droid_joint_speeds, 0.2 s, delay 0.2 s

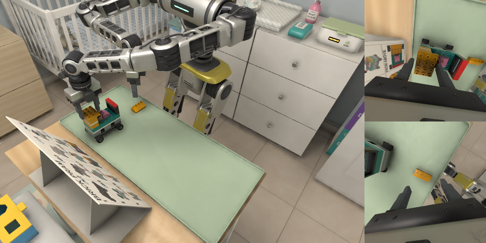R joints 72 31 -95 124 -111 87 -40, 300 -70 113, 0 0 -100, -72 -69 0, 75. L joints 84 -8 -99 44 -88 80 -36, 533 -49 139, 0 0 -100, -100 -4 0, 56. Torso joints 454. Base. Camera 789 657 787, -52 -48 -71, -71 71 4

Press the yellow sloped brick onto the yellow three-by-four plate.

[-0.12, -0.03, -0.01, -0.07, -0.11, -0.01, 0.41, 0.32, 0.19, 0.36, 0.06, 0.57, 0.05, 0.11, 0.19, 0.49, 0.000, 0.000, 0.000, 0.00]
